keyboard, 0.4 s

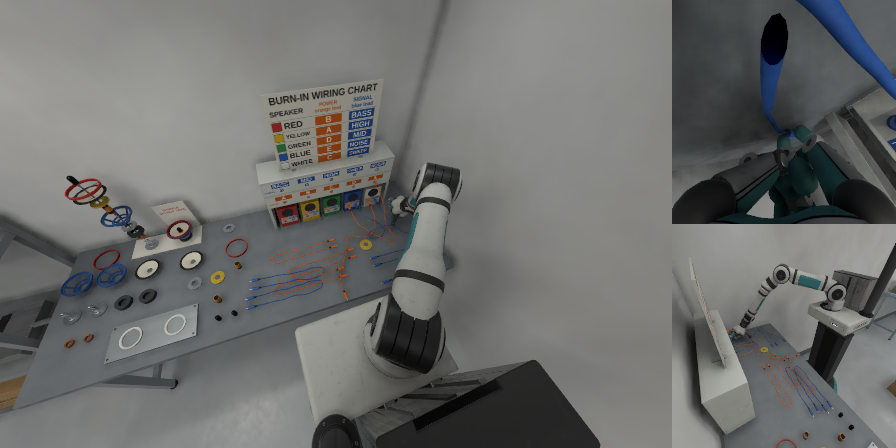R 318 915 810, -9 78 63, -11 -63 77, 35, tips 0 35 64, -15 13 84, 13 17 147, -12 16 146, 15 3 79. Base. Camera 919, 0 80 61, 100 0 0

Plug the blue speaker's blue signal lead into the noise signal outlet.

> x24 middle -10 -11 -8 ring 10 -11 -9
